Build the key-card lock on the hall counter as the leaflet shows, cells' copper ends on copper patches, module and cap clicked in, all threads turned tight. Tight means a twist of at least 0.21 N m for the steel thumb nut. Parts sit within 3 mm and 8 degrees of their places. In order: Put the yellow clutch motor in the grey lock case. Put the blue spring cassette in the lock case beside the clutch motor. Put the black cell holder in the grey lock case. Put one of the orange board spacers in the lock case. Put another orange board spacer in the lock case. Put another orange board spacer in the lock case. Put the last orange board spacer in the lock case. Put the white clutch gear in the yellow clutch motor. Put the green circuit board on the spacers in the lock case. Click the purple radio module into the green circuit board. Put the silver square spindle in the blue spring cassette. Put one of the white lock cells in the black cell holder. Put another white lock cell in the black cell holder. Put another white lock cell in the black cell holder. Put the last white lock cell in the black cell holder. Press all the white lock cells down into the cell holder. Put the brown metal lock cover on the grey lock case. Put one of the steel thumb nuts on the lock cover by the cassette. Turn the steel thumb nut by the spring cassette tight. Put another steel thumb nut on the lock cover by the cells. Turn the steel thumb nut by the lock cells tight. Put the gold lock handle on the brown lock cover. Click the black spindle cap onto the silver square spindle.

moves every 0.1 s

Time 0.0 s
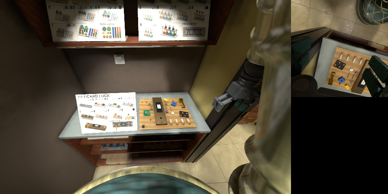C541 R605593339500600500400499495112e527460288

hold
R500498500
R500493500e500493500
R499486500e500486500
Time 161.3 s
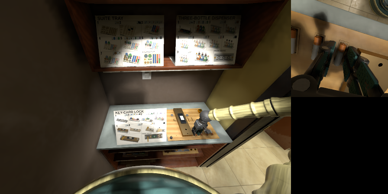C541 R614703368500600500400500495029e663554308

hold
hold
hold
R499499499
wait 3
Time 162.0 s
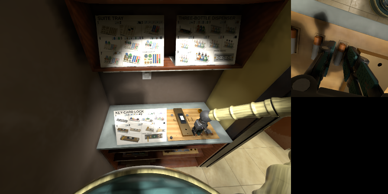C541 R614703368500600500400500495029e664554308

R500500500500500500479
hold
hold
R499499499
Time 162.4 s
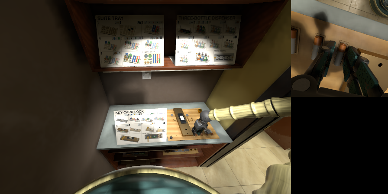C541 R614703368500600500400500495029e664554308

hold
hold
hold
hold
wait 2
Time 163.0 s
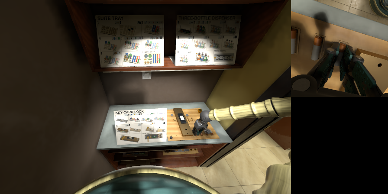C541 R614703367500600500400500495013e664554308

R498487501
R496474503500498500500
R486467511500494500500e499486496
R476469520500491500500
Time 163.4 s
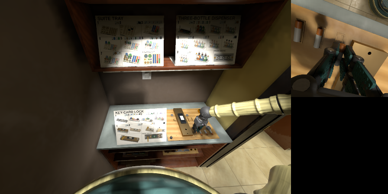C541 R610692371500600501401500489013e664549306

R467480528499487500500
R462492533499485500500
R460498535500484500500e468498541
R459498535501484500500e470502537
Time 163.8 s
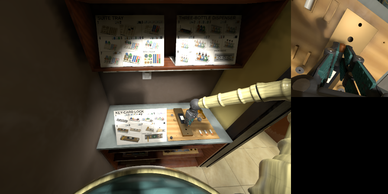C541 R594689385500600499406500467013e652545320

R460498534501484500500e469502535
R460498534501484500500e469504533
R460498534500484500500
R460498534500484501500
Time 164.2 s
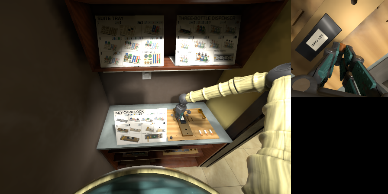C541 R576688400501600499417500445013e638547336

R461498534501484501500
R461498534501484500500e470511525
R461498534501484500500
R460499534501484500500
